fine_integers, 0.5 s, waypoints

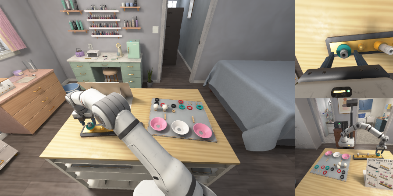R 462 562 913, 0 -1 -100, 9 -100 1, 64. Base. Camera 9 153 1514, 78 2 -63, 3 -100 0
46236,56246,91349,31329,1425,23,6358,0,0,0

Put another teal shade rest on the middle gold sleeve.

48600,49970,94176,31295,2165,48,6758,3,-1,1
